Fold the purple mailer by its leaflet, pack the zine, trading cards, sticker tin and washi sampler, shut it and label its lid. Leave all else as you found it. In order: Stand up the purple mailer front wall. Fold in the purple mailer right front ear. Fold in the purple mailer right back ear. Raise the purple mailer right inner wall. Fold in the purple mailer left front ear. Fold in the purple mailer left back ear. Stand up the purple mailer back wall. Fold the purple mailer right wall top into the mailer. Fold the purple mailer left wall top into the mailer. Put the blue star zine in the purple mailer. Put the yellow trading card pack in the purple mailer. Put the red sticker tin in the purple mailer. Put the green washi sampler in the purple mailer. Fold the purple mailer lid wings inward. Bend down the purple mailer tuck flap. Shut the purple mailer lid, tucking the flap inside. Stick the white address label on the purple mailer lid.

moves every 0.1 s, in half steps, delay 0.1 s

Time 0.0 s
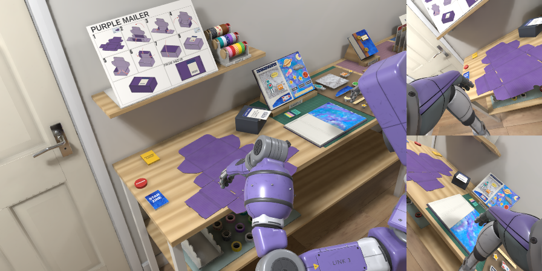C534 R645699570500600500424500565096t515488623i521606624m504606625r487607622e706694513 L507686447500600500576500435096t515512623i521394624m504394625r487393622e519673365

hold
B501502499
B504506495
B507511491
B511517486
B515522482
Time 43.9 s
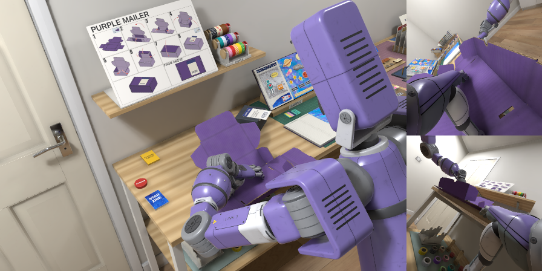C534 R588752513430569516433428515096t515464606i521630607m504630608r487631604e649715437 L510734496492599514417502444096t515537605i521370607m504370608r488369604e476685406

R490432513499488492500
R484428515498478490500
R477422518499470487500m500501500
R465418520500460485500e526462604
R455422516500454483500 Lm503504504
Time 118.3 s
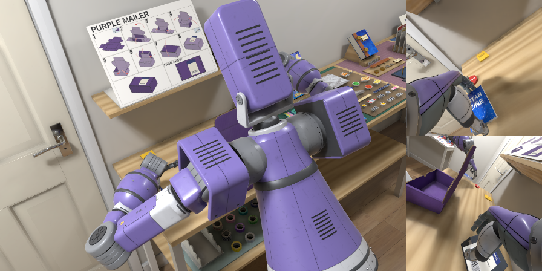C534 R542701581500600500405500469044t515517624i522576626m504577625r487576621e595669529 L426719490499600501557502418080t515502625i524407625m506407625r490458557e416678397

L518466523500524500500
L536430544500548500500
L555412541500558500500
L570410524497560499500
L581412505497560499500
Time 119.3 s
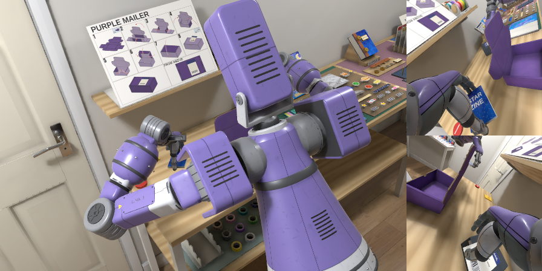C534 R542701581500600500405500469044t515517624i522576626m504577625r487576621e595669529 L456687496499600501478501402080t515502625i524408625m506407625r490457555e412673417

L605462500499560498500
L610476506499558498500
L617498519497554499500
L617522529497548499500
L614548539499538498500
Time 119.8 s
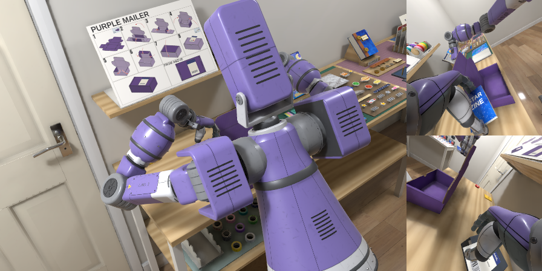C534 R542701581500600500405500469044t515517624i522576626m504577625r487576621e595669529 L484678496499600500432500427080t515502625i524408625m506407625r490457555e418673444

L602570546501522497500
L585588548502506499500
L571600549502494499500
L559608548502486499500
L552612544502484499500
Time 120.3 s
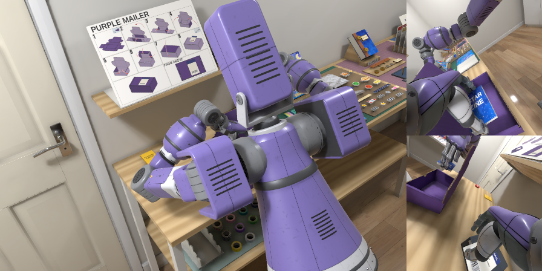C534 R542701581500600500405500469044t515517624i522576626m504577625r487576621e595669529 L509697508499600500420499440080t515502625i524407625m506407625r490457555e435684459

L536622531502486499500
L517624517
L502592506
L496552501
L496524500
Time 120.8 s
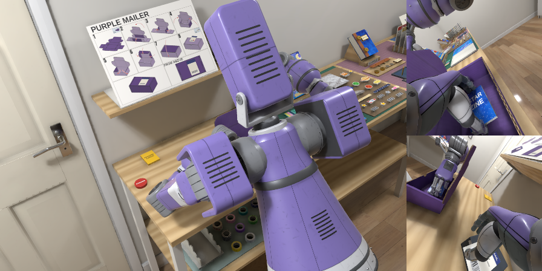C534 R542701581500600500405500469044t515517624i522576626m504577625r487576621e595669529 L517725515499600500425499434080t515502625i524407625m506407625r490457555e444697454

L497514499
hold
hold
hold
L500502500t500491501i500505501m500505500
Lt501500500i500501500m500501500
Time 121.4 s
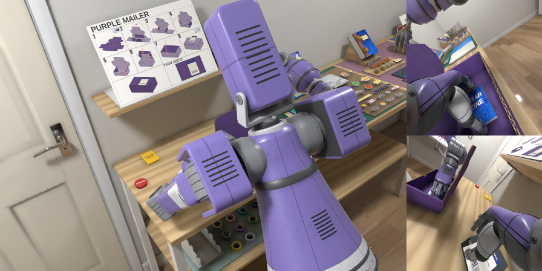C534 R542701581500600500405500469044t515517624i522576626m504577625r487576621e595669529 L517729515500600500425500433080t515502625i524407625m506407625r490457555e444698452

Lt500501500i500499500m500499500
Lt500501500i500498500m500498500
Lt500501500i500497500m500497500
L500492500t500502500i500497500m500497500
L500448500t500506499i500491500m500488500r500501504
